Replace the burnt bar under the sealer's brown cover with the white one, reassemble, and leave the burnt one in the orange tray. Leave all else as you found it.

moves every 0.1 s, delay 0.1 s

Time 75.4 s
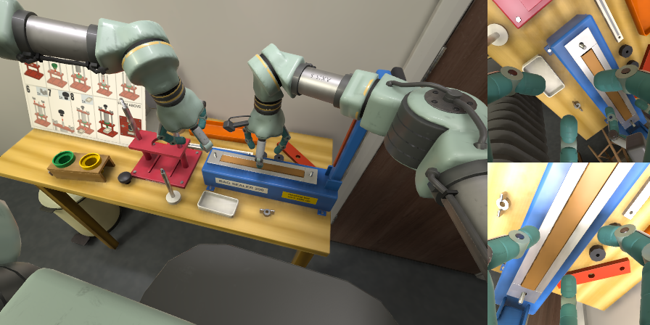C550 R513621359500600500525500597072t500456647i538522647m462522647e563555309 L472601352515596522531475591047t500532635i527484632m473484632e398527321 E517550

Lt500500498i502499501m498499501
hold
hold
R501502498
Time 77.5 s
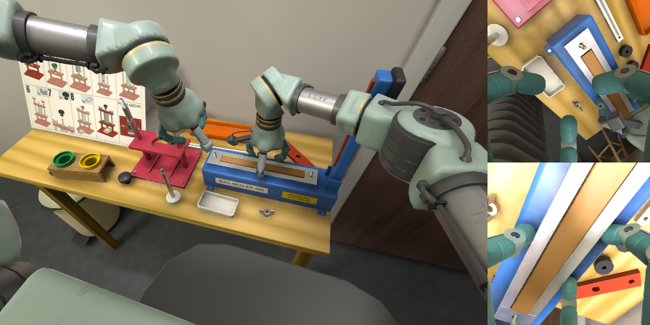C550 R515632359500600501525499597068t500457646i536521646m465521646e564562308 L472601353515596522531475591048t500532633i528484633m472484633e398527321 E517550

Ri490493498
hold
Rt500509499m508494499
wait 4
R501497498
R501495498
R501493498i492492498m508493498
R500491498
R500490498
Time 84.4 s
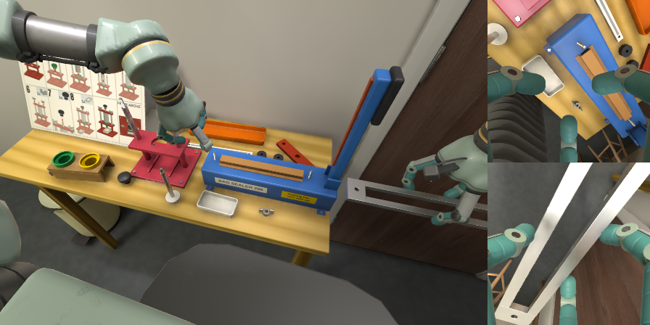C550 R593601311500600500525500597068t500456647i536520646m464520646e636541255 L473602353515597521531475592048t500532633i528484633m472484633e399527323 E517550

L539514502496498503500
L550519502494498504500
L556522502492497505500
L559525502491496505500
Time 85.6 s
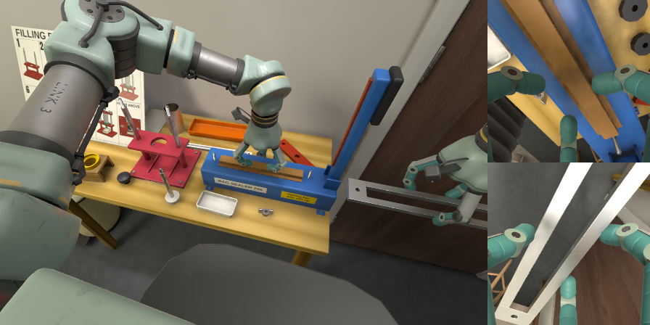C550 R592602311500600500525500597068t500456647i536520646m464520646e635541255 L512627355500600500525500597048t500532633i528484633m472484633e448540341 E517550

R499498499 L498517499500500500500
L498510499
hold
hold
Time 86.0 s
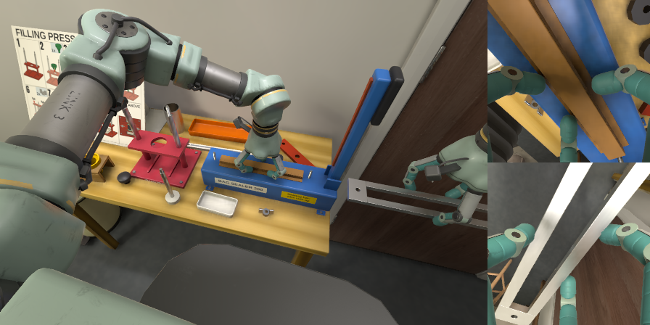C550 R593601311500600500525500597068t500456647i536520646m464520646e635541255 L512634355500600500525500597048t500532633i528484633m472484633e449544342 E517550

L499499499
L499499499
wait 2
R498498500 L498499499
R497498500 L497499499
hold
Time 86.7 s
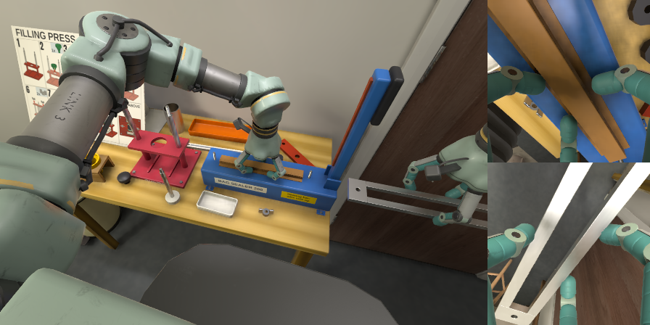C550 R592602311500600500525500597068t500456647i536520646m464520646e635541255 L512634355500600500525500597048t500532633i528484633m472484633e449545342 E517550

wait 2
R498498499
hold
Lt500496500i496502500m504502500
L499499499
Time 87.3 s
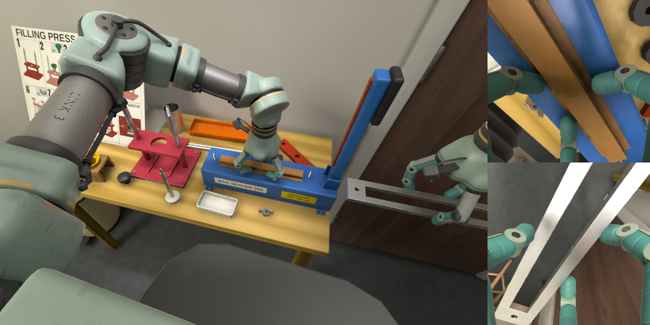C550 R592602311500600500525500597068t500456647i536520646m464520646e635541255 L512634355500600500525500597046t500531633i527484633m473484633e449545342 E517550

L499499498i495503500m504502500
Lt500495500i496503500m504503500
Lt500497499i498502499m502501499
L499499499t500498500i498501500m501501500
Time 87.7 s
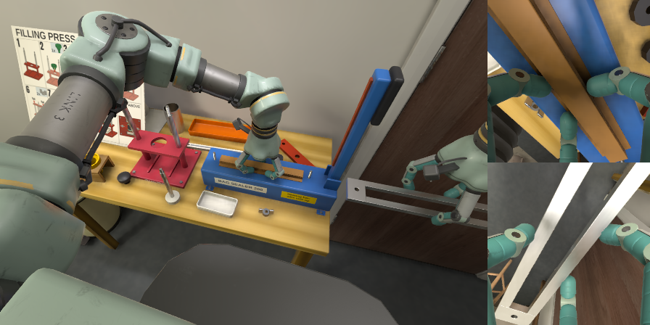C550 R592602311500600500525500597068t500456647i536520646m464520646e635541255 L512634355500600500525500597035t500526633i522487633m478487632e449545342 E517550

Lt500500499i498501499m502501499
L499499499t500499499i497501499
Lm502501499
Li498501499
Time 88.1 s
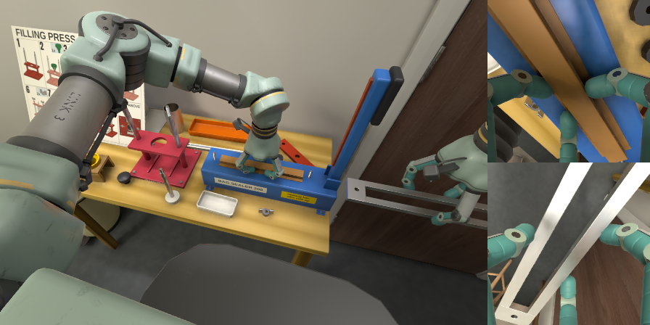C550 R592602311500600500525500597068t500456647i536520646m464520646e635541255 L512634355500600500525500597033t500525632i520488632m479488632e449545342 E517550

L499497499t500499500
L499494499m502501500
L499488499
L499482499t500498500
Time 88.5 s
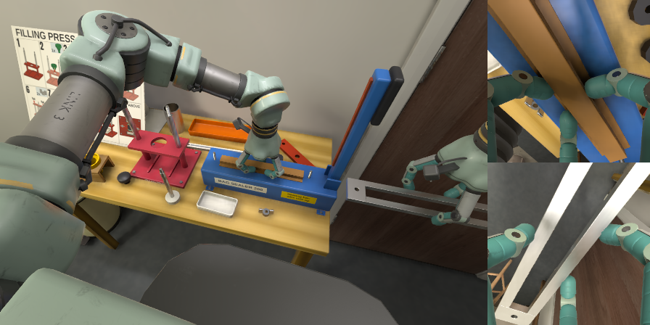C550 R592602311500600500525500597068t500456647i536520646m464520646e635541255 L512633354500600500525500597032t500525632i520488632m480488632e449544341 E517550

L499476499i498502500
L499470499
L499466499
L498464498
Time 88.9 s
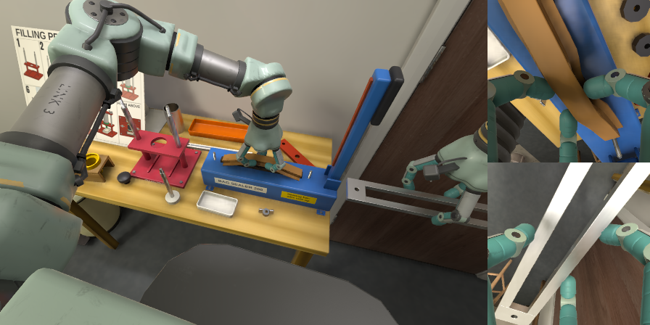C550 R592602311500600500525500597068t500456647i536520646m464520646e635541255 L512624355500600500525500597030t500524632i519489632m480488632e448538341 E517550

L498466499
L499471499
L499479499
L499488499
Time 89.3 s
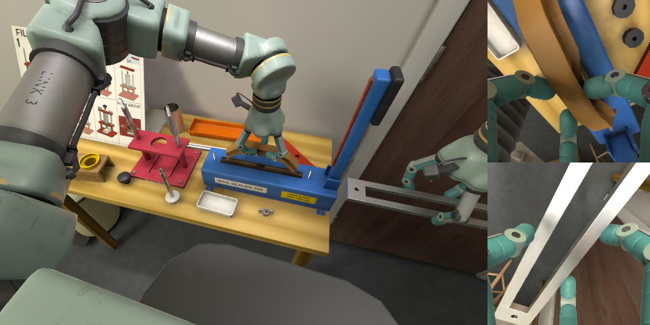C550 R592602311500600500525500597068t500456647i536520646m464520646e635541255 L512614354500600500525500597029t500524632i519489632m480488632e447532340 E517550

hold
hold
hold
L500497493500499500500
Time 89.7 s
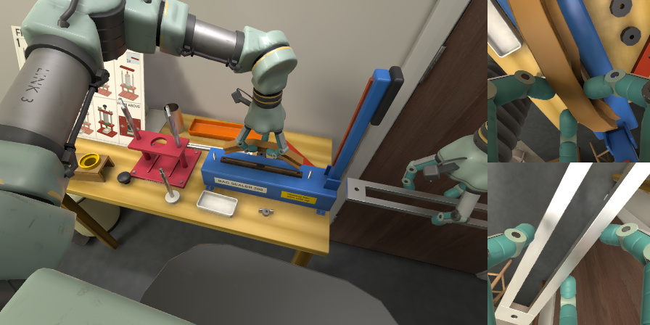C550 R592602311500600500525500597068t500456647i536520646m464520646e635541255 L512613354500600500525500597029t500524632i519489632m480488632e447531339 E517550

L502494486
L506492473500498500500i500499500
L509493463500497500500
L512499455500496500500
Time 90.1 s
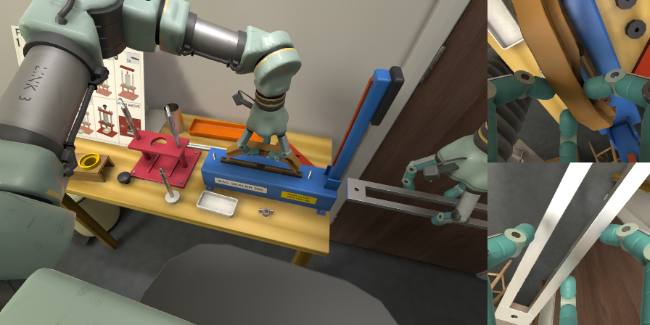C550 R592602311500600500525500597068t500456647i536520646m464520646e635541255 L514611347500600500523500597030t500524632i519488632m480488632e447529339 E517550

L515505452500495499500i500501500
L516513452500495499500
L516519454499495500500
L516525457499496500500e528516502
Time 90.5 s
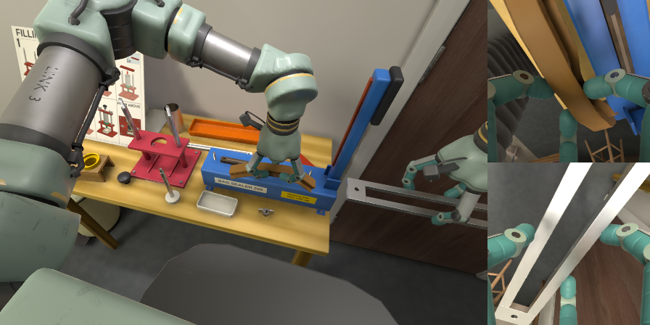C550 R592602311500600500525500597068t500456647i536520646m464520646e635541255 L519615331500600500517500599030t500524632i520489633m480488632e454531340 E517550

L515529460499496500500
L513534465500496499500
L510537472500496499500
L506535482
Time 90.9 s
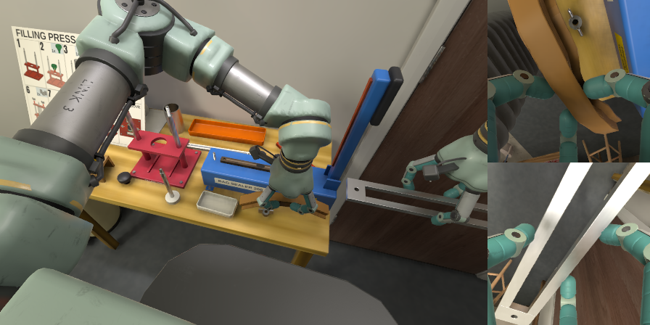C550 R592602311500600500525500597068t500456647i536520646m464520646e635541255 L524626319500600500512500599030t500524632i520489633m480488632e463539340 E517550

L502532490500498500500
L500527496
L499525498500499500500
L499524499
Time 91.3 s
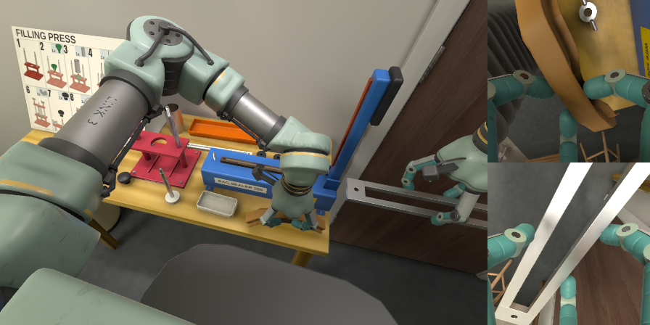C550 R592602311500600500525500597068t500456647i536520646m464520646e635541255 L525637317500600500510500599030t500524632i520489633m480488632e467547340 E517550

L499524499
L499524499
L498523500
L498519499
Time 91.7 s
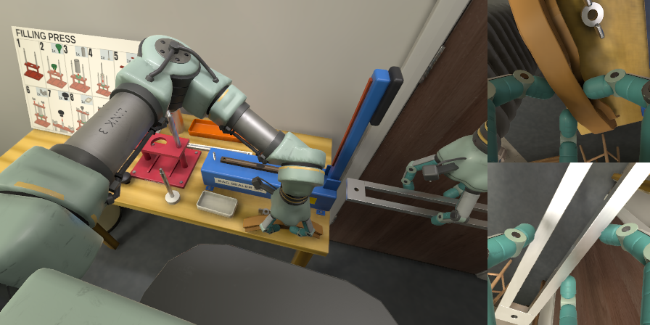C550 R592602311500600500525500597068t500456647i536520646m464520646e635541255 L525646317500600500510500599030t500524632i520489633m480488632e468554340 E517550

L499515499
L499512499
L499510499
L498510499
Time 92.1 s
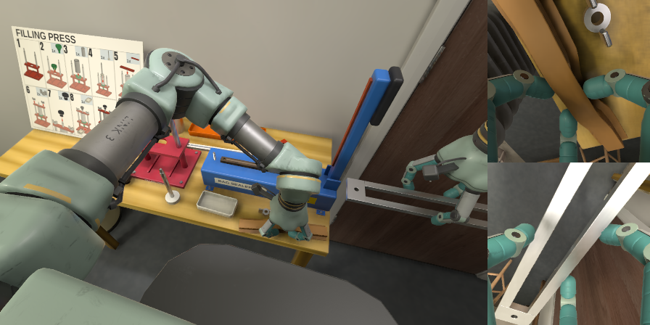C550 R592602311500600500525500597068t500456647i536520646m464520646e635541255 L526651317500600500510500599030t500524632i520489633m480488632e468558340 E517550

L499509499
hold
hold
hold
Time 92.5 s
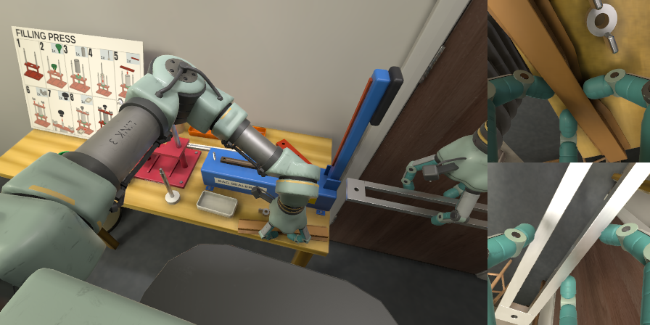C550 R592602311500600500525500597068t500456647i536520646m464520646e635541255 L526654317500600500510500599030t500524632i519489633m481488632e469560339 E517550

L498499499
hold
hold
hold
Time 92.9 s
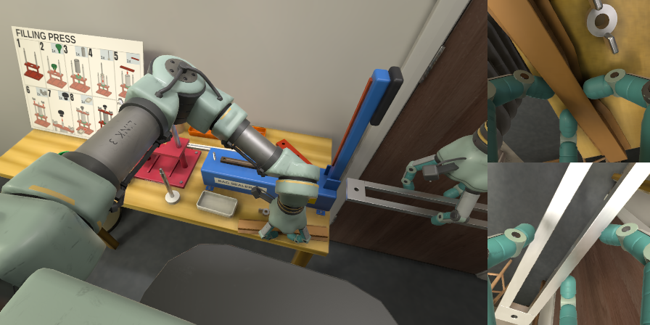C550 R592602311500600500525500597068t500456647i536520646m464520646e635541255 L525654317500600500510500599030t500524632i519489633m481488632e468560339 E517550

Lt500501500m499500500
Lt500504500i503498500m496498500
Lt500507501i507496500m493496501
Lt500507500i508496500m493496501
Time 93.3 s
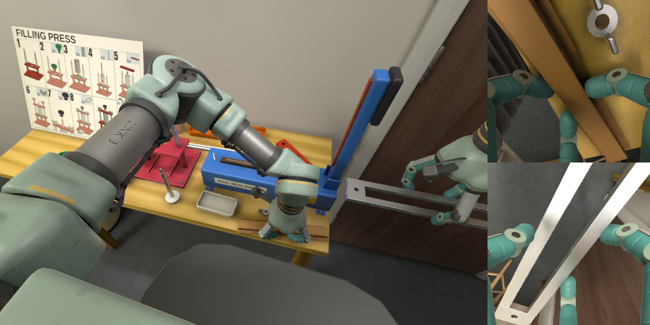C550 R592602311500600500525500597068t500456647i536520646m464520646e635541255 L525654317500600500510500599034t500526632i521488633m479487632e468560339 E517550

hold
Lt500502500
Li501499500
hold
L499496499
L499490499
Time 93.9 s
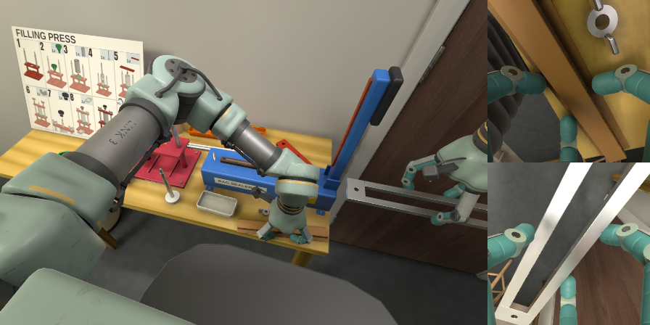C550 R592602311500600500525500597068t500456647i536520646m464520646e635541255 L525654317500600500510500599047t500532633i527484633m473484633e468560339 E517550

L499480499
L499470500500501500500e498475502
L497461504500502500500
L494456510500503500500
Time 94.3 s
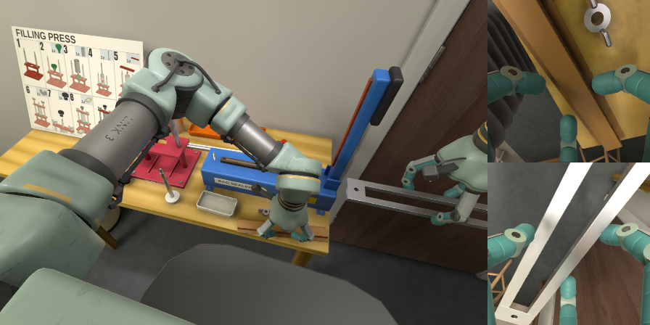C550 R592602311500600500525500597068t500456647i536520646m464520646e635541255 L525647317500600500511500599047t500532633i527484633m473484633e468553340 E517550

L490454520500504500500
L486455531500504500500
L482459540500504500500
L480464547500504500500
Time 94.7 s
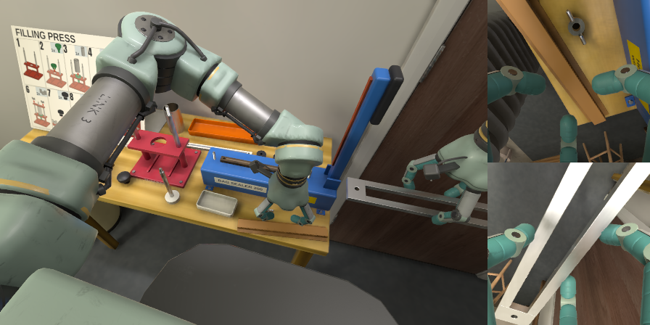C550 R592601311500600500525500597068t500456647i536520646m464520646e635541256 L522631325500600500515500599047t500532633i527484633m473484633e459540341 E517550

L480472550500505500500
L480480553500505500500
L481491550500504500500
L483500544500503500500
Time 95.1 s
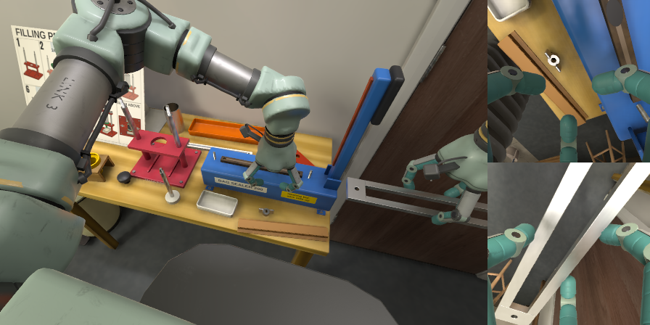C550 R592601311500600500525500597068t500456647i536520646m464520646e635541255 L516622342500600500521500598047t500532633i527484633m473484633e450535340 E517550

L486510533500503500500
L489518523501503500500
L493522513
L496521506
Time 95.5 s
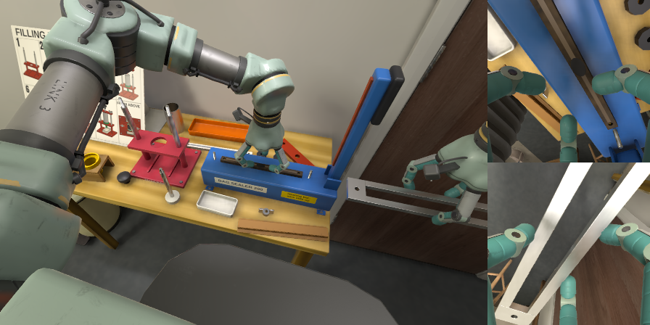C550 R592601311500600500525500597068t500456647i536520646m464520646e635541255 L512626354500600500524500597047t500532633i527484633m473484633e448539341 E517550

L498515501
hold
hold
L499499499
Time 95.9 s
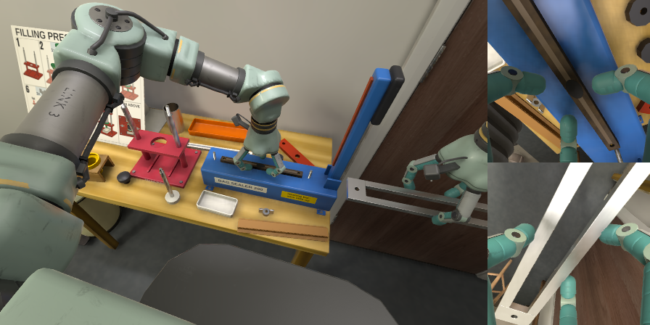C550 R592601311500600500525500597068t500456647i536520646m464520646e635541255 L512631355500600500524500597047t500532633i527484633m473484633e449542341 E517550

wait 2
L499502499t500495500i496502500m504502500
L500505499
L500508499500501500500m503502500
L500508500t500498499i499501499m501501499
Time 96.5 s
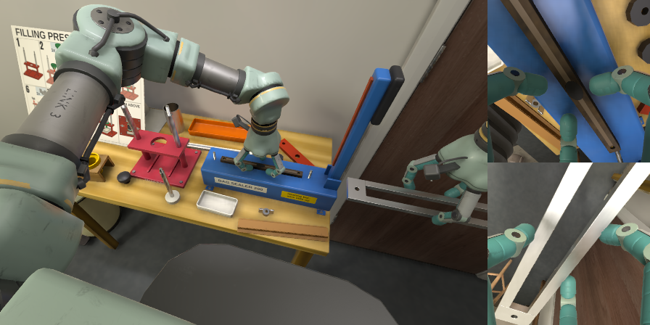C550 R592601311500600500525500597068t500456647i536520646m464520646e635541255 L512633355500600500524500597040t500528633i524486633m476486633e449543342 E517550

L499506500t500499500i499500500m500501500
L499503499500500500500t500501500
L499500499t500501500
hold
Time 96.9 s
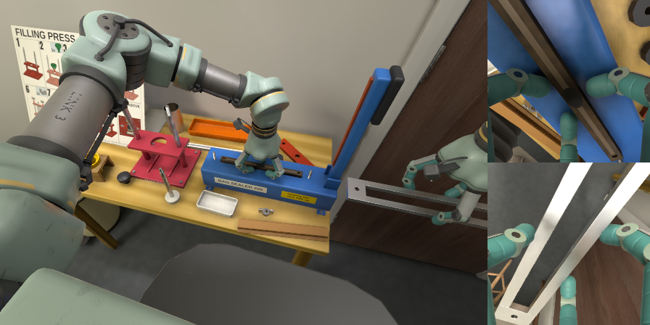C550 R592601311500600500525500597068t500456647i536520646m464520646e635541255 L512635355500600500525500597039t500528633i523486632m476487632e450545342 E517550

Lm500499500
Lt500496500i497502500m504502500
Lt500492500i493504500m507504500
L499500498t500498500i497502499m503502499
Lt500498499i497502498m503502498
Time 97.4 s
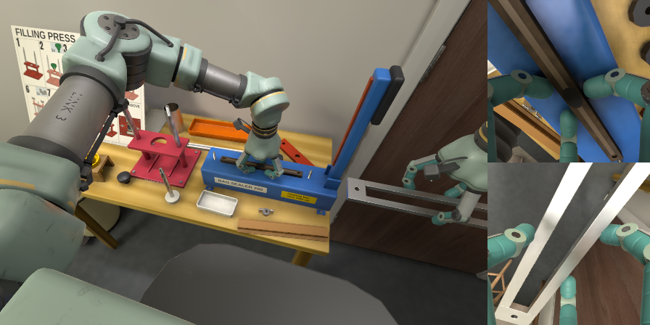C550 R592601311500600500525500597068t500456647i536520646m464520646e635541255 L512635355500600500525500597029t500522632i519488633m481489632e450545342 E517550

Lt500498499i497502498m503501498
L499500499i498502499
hold
Li498501500m502501500
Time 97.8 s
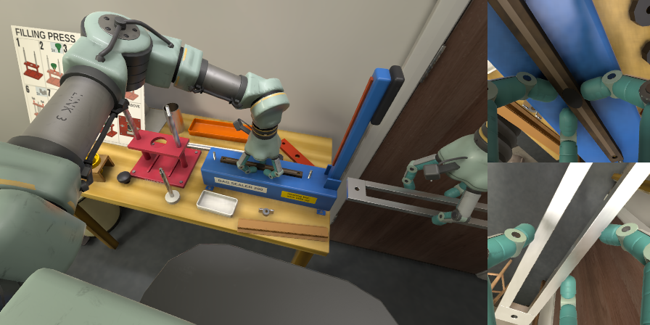C550 R592601311500600500525500597068t500456647i536520646m464520646e635541255 L512635355500600500525500597024t500521631i517490631m483490631e450545342 E517550

Lt500499500
hold
L499499499t500498500i498501500m502502500
L499495499
L499489499i498502499m502502499
L499481499t500497499
L498475499i498502499m503502499
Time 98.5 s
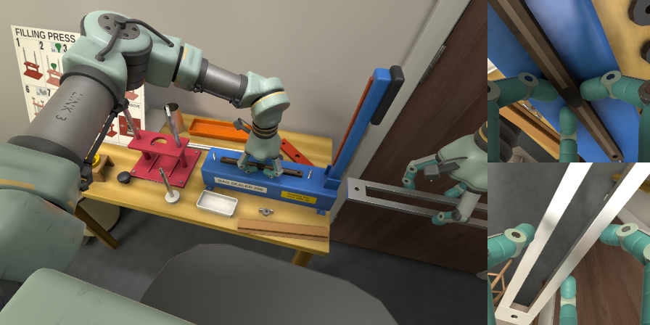C550 R592601311500600500525500597068t500456647i536520646m464520646e635541255 L512633355500600500525500597022t500520632i516490631m484491632e450543341 E517550

L498474499
L498476499
L499484499
hold
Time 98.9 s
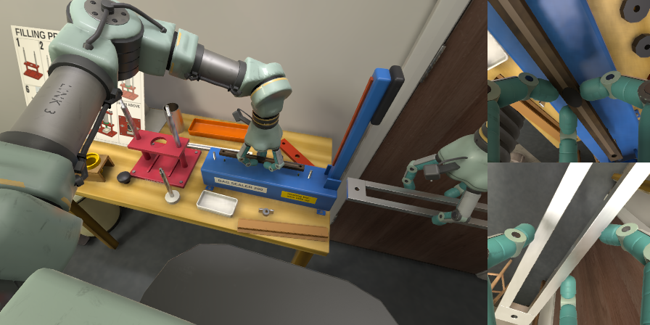C550 R592601311500600500525500597068t500456647i536520646m464520646e635541255 L512626355500600500525500597022t500520632i516491632m485491632e448539341 E517550

hold
hold
L498497505501500500500
L497496512
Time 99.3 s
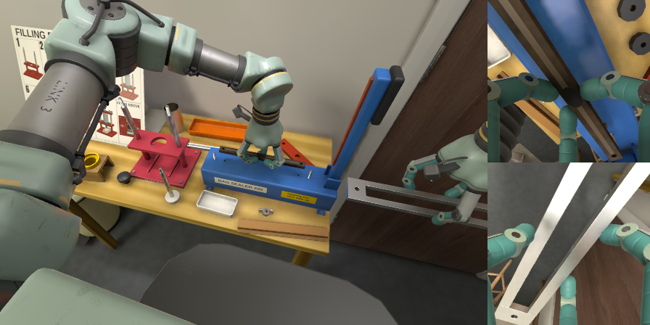C550 R592601311500600500525500597068t500456647i536520646m464520646e635541255 L512625355500600500525500597022t500520632i516491632m485491632e448538341 E517550

L493495525503499499500
L489495536504499498500
L483497547507499498500
L478499553509499498500
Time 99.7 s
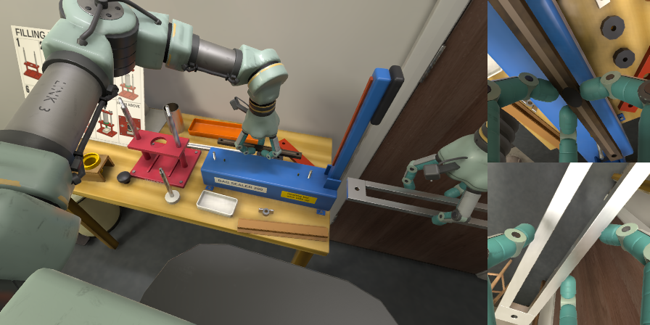C550 R592601311500600500525500597068t500456647i536520646m464520646e635541255 L509623367501600504524495597022t500520632i516491632m485490632e447538341 E517550

L473502556510498498500
L471504556510498497500
L470507555510499497500
L471509555510499497500
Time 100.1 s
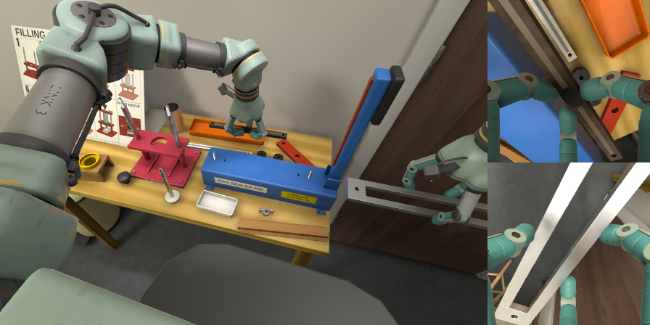C550 R592601311500600500525500597068t500456647i536520646m464520646e635541255 L501625387504599516522484596022t500520632i516491632m485490632e442542341 E517550

L471513553510499498500
L472515552510498498500
L475519546509499498500
L479521539507499498500
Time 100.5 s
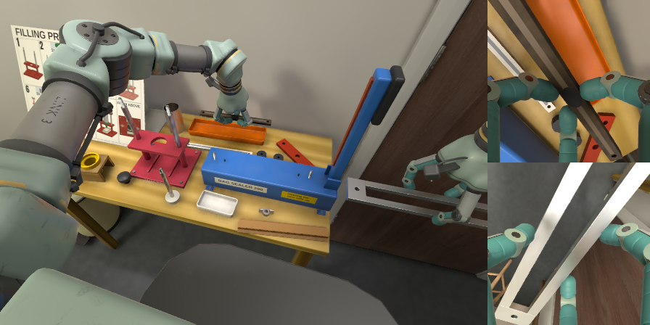C550 R592601311500600500525500597068t500456647i536520646m464520646e635541255 L492630406506596526520473594022t500520632i516491632m485490632e441550341 E517550

L485524527506499498500
L489526517506499499500
L494524508
L497520502503500499500
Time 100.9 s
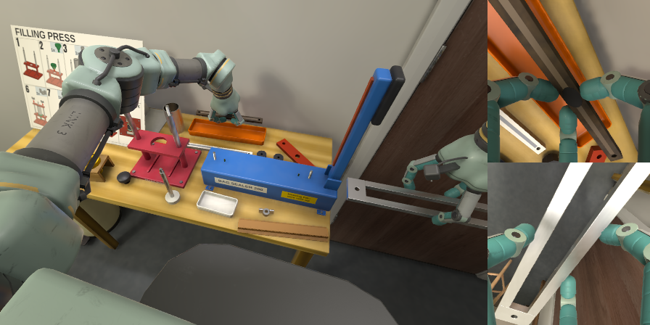C550 R592601311500600500525500597068t500456647i536520646m464520646e635541255 L487640414508594532519467593022t500520632i516491632m485490632e443558341 E517550

L499512499
hold
L499500498501500500500
hold
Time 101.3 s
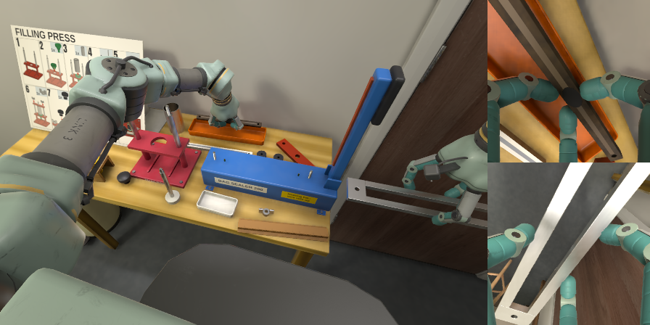C550 R592601311500600500525500597068t500456647i536520646m464520646e635541255 L487643414508594533519466592022t500520632i516491632m485490632e443561341 E517550

hold
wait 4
L500497497
hold
hold
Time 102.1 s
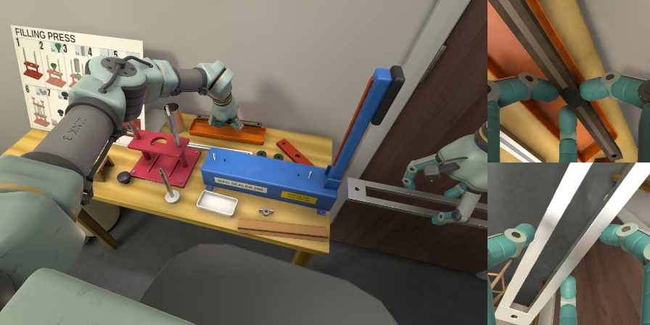C550 R592601311500600500525500597068t500456647i536520646m464520646e635541255 L488643414508594533519466592022t500520632i516491632m485490632e443561341 E517550

hold
L498503498
L498507498
L498512498
L499513499
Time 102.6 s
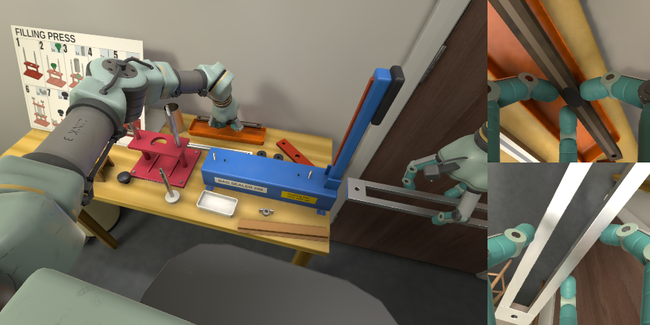C550 R592601311500600500525500597068t500456647i536520646m464520646e635541255 L487645414508594533519466592022t500520632i516491632m485490632e443562341 E517550

L499513498
L499510498m502503498
L499507498
L499505498
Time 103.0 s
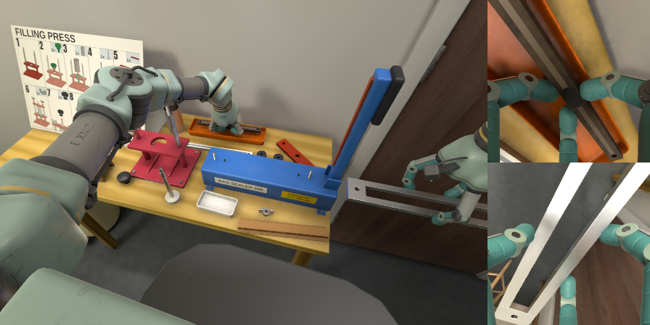C550 R592601311500600500525500597068t500456647i536520646m464520646e635541255 L487650414508594533519466592022t500520632i516490632m485491632e445565341 E517550

L499503498
hold
hold
hold
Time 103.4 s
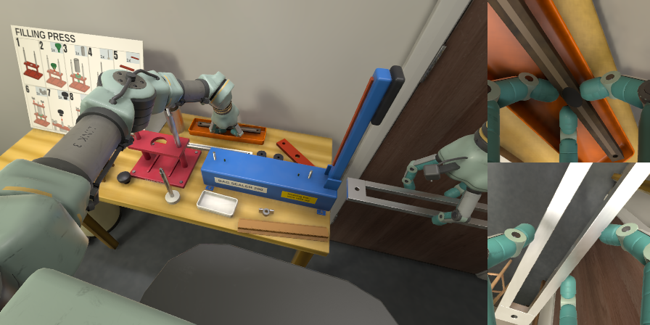C550 R592601311500600500525500597068t500456647i536520646m464520646e635541255 L487651414508594533519466592022t500520632i516490632m485491632e445566340 E517550

Lt500498499m502502498
Lt500499500i499501500m501501500
Lt500501500i501500500m499500500
Lt500502500i502499500m498499500
Lt500503500i503498500m497498500
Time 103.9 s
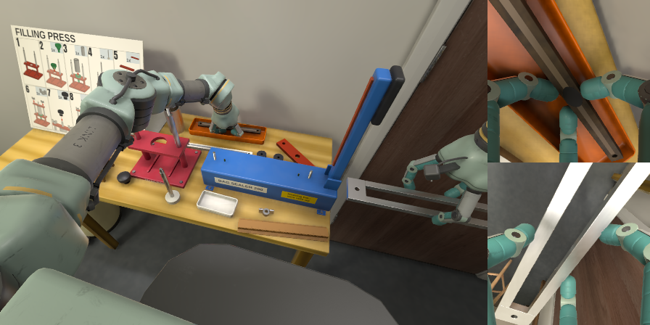C550 R592601311500600500525500597068t500456647i536520646m464520646e635541255 L487651414508594533519466592024t500522633i517490632m484490632e445566340 E517550

Lt500504500i504498500m496498500
hold
hold
Lt500502500i501499500
